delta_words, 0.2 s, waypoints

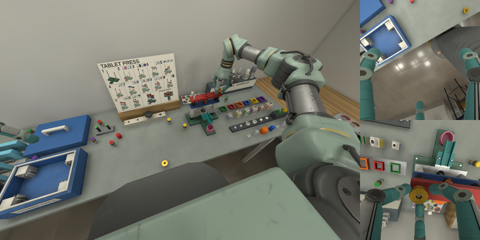R 235 452 595, 0 100 0, -100 0 6, 38, tips 0 -27 146, 23 14 146, -24 13 147. L -408 232 108, 0 100 0, 95 0 31, 142, tips 0 82 147, 71 -41 147, -71 -41 147. Base. Camera 683, 0 78 63, 100 0 0

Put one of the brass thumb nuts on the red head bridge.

R right 0 ccw 33 open 1t500499500i500500500m499501500 L right 0 B500500500
